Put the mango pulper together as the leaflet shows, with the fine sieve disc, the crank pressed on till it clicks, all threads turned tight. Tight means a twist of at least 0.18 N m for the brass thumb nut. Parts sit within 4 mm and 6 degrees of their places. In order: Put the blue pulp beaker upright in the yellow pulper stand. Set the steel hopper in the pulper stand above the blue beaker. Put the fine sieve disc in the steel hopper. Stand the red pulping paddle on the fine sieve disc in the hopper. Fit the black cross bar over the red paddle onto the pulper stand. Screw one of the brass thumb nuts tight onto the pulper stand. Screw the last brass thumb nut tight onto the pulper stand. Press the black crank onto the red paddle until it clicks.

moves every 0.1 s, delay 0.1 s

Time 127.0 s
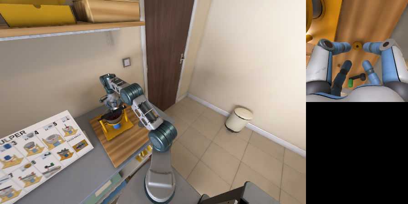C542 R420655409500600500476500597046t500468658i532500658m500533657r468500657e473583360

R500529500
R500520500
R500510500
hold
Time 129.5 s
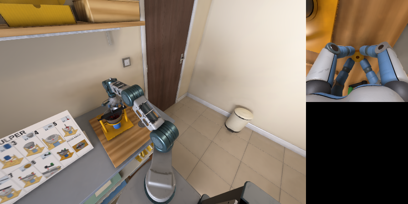C542 R423661409500600500476500597024t500481657i521500657m500523657r478500657e474584360

R543450504
R539453501500494500500
R531459496500485499500
R522467492499473499500e517489492
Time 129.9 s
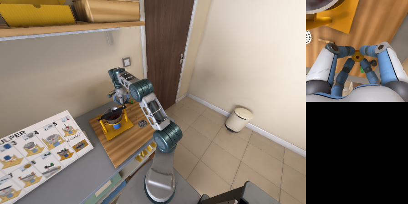C542 R441639411499600501470499596024t500481657i521500657m500523657r478500657e489571355

R513476491499462499500e512495494
R509483492500456500500e510498496
R505486491500456500500e510503497
R504486490500456499500e507501496
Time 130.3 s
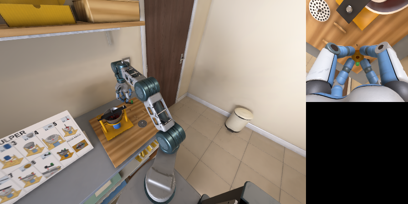C542 R446629407499600500430500571024t500481657i521500657m500523657r478500657e494570353

R504487488500455499500e506492494
R502487487500454500500
R501487486500454500500
R501488485500454499500
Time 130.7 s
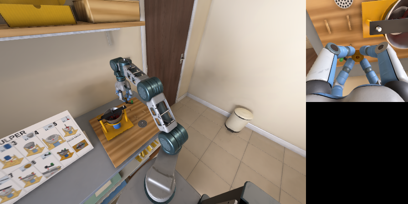C542 R448624403500600500401500512024t500481657i521500657m500523657r478500657e497568351

R500489484500454499500
R499490484499454500500
R498490484499454500500
R498490483500454500500
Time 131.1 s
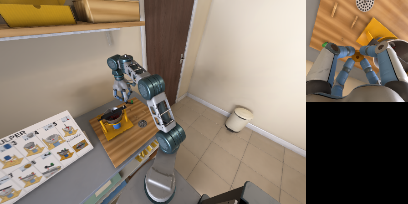C542 R448618396500600500416500445024t500481657i521500657m500523657r478500657e498563348

R500490483500454500500
R500492483499455500500
R497495483499456499500
R498498485500460499500
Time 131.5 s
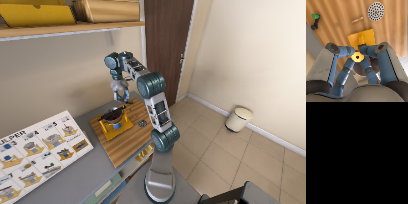C542 R447614389499600500470500405024t500481657i521500657m500523657r478500657e497558343

R501503490500469500500
R501506495500479500500
R499504498499490500500
hold
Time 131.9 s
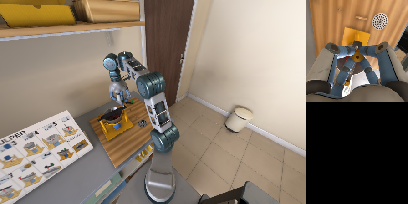C542 R447615384500600501518501402024t500481657i521500657m500523657r478500657e498559344

Ri488501495r511501495
Rt500508497i488501495r511501495
R501501500i488501495r511501495
R500503500i488501495r511501495
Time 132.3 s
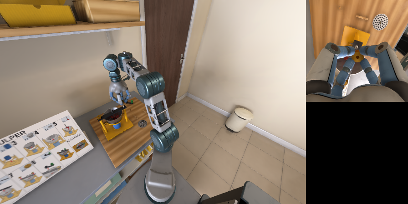C542 R447615384500600500520500402024t500480658i521500657m500523657r478500657e497559344

R500504501i488501495r511501495
R500505501i488501495r511501495
R500505501i488501495r511501495
R500505501i488502495r511501495
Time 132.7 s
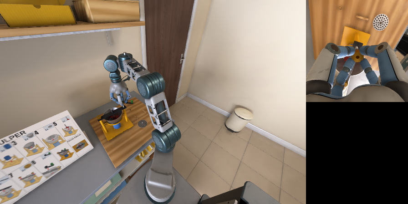C542 R447617384500600500520500402024t500480658i521500657m500523657r478500657e498560345

R500505501i488502494r511502495
R500505500i488502494r511502495
R501505500i488502494r511502495
R500505500i488502495r512502495
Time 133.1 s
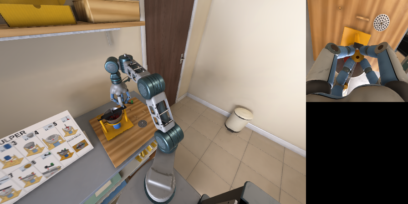C542 R447619385500600500520500402024t500480658i521500657m500523657r478500657e498562347

R500505500i488502495r512502495
R500504500i488502495r512502495
R500504500i488502495r512502495
R500505500i488502494m500487495r512502494
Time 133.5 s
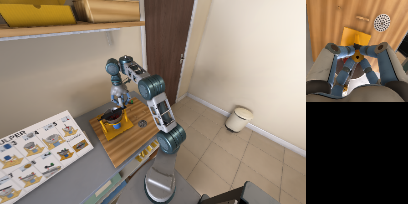C542 R447621385500600500520500402024t500480658i521500657m500523657r478500657e499564348

R500505500i488502494r512502494
R501505500i488502494r512502494
R500505500i488502495r512502495
R500505500i488502495r512502495
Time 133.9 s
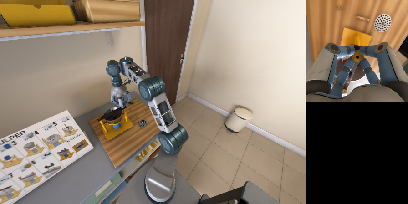C542 R447623385500600500520500402024t500480658i521500657m500523657r478500657e499567350

R501504500t500509496i489502495r512502495
R500500500i489502494r512502494
R500499500i489502495r512502494
Ri489502495r512502494
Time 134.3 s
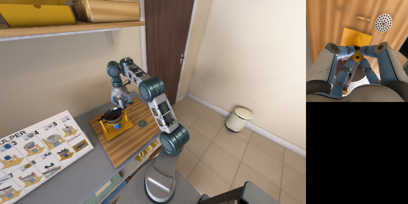C542 R447624385500600500520500402024t500480658i521500657m500523657r478500657e499568350

Ri489502495r512502495
Ri489502495r512502495
Ri489502495r512502494
R501500500500502500500i489502495r512502494
R501500500500512500500i489502495r512502494
R501500500500524500500i489502495r512502494
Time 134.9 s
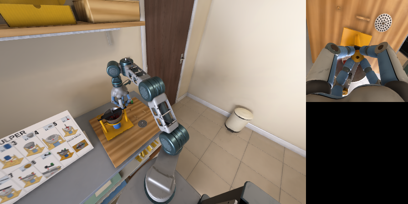C542 R447624385500600500516500401024t500480658i521500657m500523658r478500657e499567350

R501500500500539500500i489502495r512502494
R502500500500551500500i489502495r512502494
R502500500500557500500i489502495r512502495
R502500500500559500500t500508496i489502495m499487494r512502494
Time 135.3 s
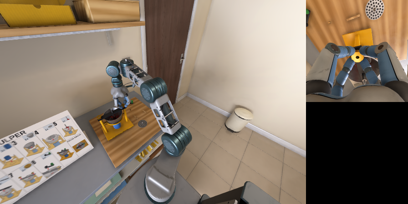C542 R447624385500600500455499410024t500481658i521500657m500523658r478500657e501567348

R502500499500559500500i489502495m499487494r512502494
R502500499500558500500i489502495m499487494r512502494
R501500499500558499500i489502495r512502495
R501500499500559499500i489502495r512502495
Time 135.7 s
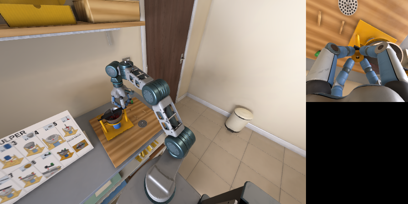C542 R447624385499600500403499477024t500481657i521500657m500524658r478500657e503567344

R501500499500559500500i489502495m499487495r512502495
R502500499500558500500i489502495m499487495r512502495
R501500499500556499500i489502495m499487495r512502495
R501500499500553499500i489502495m499486494r512502495
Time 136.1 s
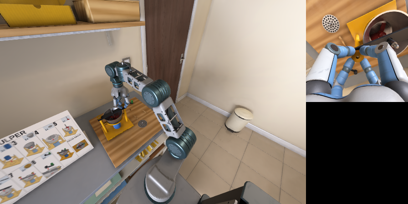C542 R447624384500600500426500567024t500481657i521500657m500524658r478500657e504566339

R501500499500553500500i489502495m499486494r512502495
R501500499500556500500i489502495m499486494r512502494
R501500499500558500500i489502495m499486494r512502494e485507495
R501500499500559500500t500507497i488502495m499486494r512502495
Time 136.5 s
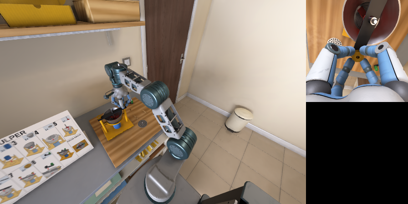C542 R447624384500600500487500599024t500481657i522500657m500523658r479500657e502567338

R501500499500561500500i488502495m499487494r511502495
R501500499500560499500i488502495m499487494r511502495
R501500500500559499500i488502494m499487494r511502495
R500500500500559499500i487502494m499487494r511502495
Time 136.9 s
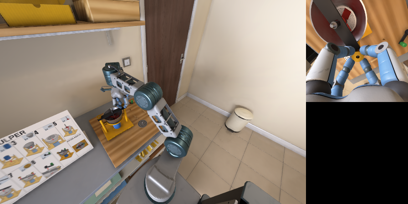C542 R447624384500600500569500573024t500480658i522500658m500523657r479500657e496568337

R500500500500558500500i488502494m499486494r511502495
R501500500500558500500i488502495m499487494r511502495
R501500500500559499500i488502495r511502495e493498502
R500500500499559499500i488502494r511502494e499498501
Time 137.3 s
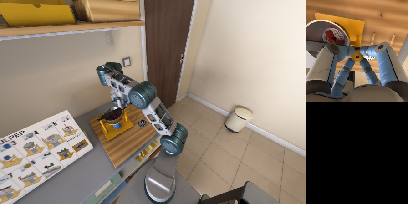C542 R447624384499600500600501494024t500480658i522500657m500523657r479500657e490568339

R501500500500551500500i488502494r511502494e501500500
R501500500500539500500i488502495r511502495e500500500
R501500500500524499500i489502495r511502495
Ri489502495r512502495
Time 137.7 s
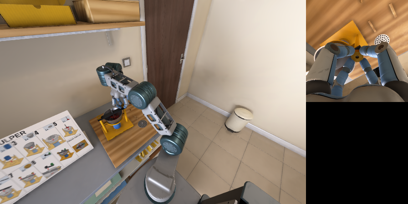C542 R447624384500600500574500432024t500480658i521500657m500522657r478500657e489568339

R500500499500502500500i489502495r512502495
Ri489502495r512502495
Ri489502495r511502495
R500500500500500500500i489502495r512502495
Ri489502495m499488495r511502495
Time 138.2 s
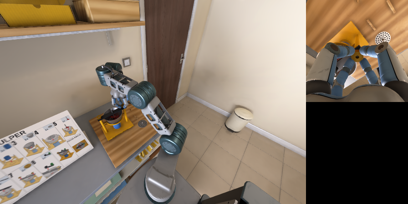C542 R447624384500600500570500429024t500480658i521500657m500522657r479500657e489568339

Ri489502495m499488495r512502495
Ri489502495m499488495r512502495
Ri489502495r512502495
Rt500505498i494501497m500493497r506501497
R500500499500498500500t500501500i499500500m500499500r501500500
R501500499500497500500t500498500i502500500m500502500r498500500
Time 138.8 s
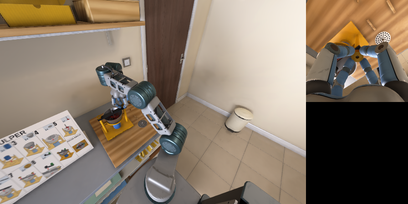C542 R446624385500600500570500428024t500480658i522500657m500523657r478500657e489568340

R501500499500497500500t500496500i504500500m500504500r496500500
R500499500500492499500t500490500i509500500m500509500r491500500
R500497500500481499500t500484499i513500500m500511500r487500500
R500496500500468500500t500488499i510500500r491500500
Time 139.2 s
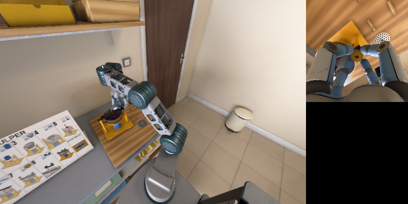C542 R447624384500600500577500437038t500472658i528500657m500529658r472500657e489567339

R501496500500454501500t500495499r495500500
R501497500500445501500
R500499500500442500500t500501500
R500499499500442500500
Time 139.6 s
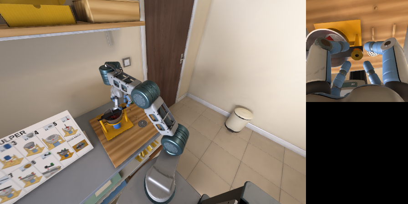C542 R447623384500600500600500491053t500463657i536500657m500535658r465500657e493566338

R500499500500442500500
R501499500500442501500
R500499500499442501500
R500499500499442500500
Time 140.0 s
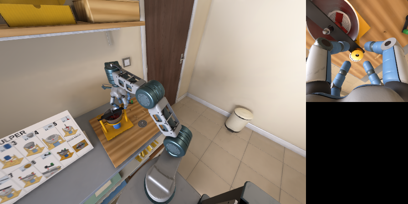C542 R447623384500600500571499571052t500464657i536500657m500535658r465500657e498566337

R500499500500442500500
R500499500500442501500
R501498501500442500500
R500498501500442500500
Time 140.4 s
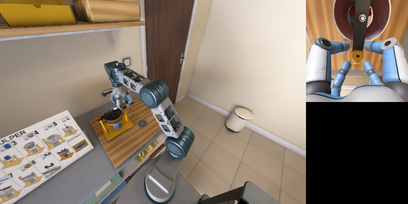C542 R447623384500600500491500600052t500464657i536500657m500535658r465500657e502565338

R499500501500442500500
R500501500500442500500
R500501499500442500500
R500501499500442500500
